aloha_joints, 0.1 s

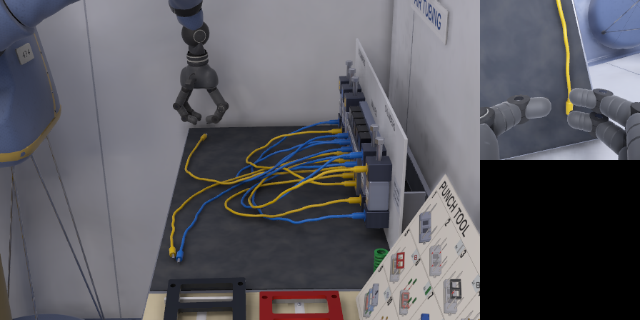R joints 119 -3 -120 114 -50 12 43, 563 186 76, 2 4 -100, -95 33 -1, 20, tips 0 -22 159, 15 20 160, -15 20 160. Torso joints 648. Base. Camera 774 -1792 821, -5 91 -40, 100 4 -3
[2.070, -0.044, -2.093, 1.991, -0.865, 0.217, 0.755, 0.13, 0.000, -0.022, 0.159, 0.015, 0.020, 0.160, -0.015, 0.020, 0.160, 0.648, 0.000, 0.000, 0.000]

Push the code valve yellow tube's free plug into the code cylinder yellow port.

[2.052, -0.081, -2.096, 1.967, -0.854, 0.209, 0.691, 0.13, 0.000, -0.022, 0.158, 0.015, 0.020, 0.160, -0.015, 0.021, 0.160, 0.648, 0.000, 0.000, 0.000]
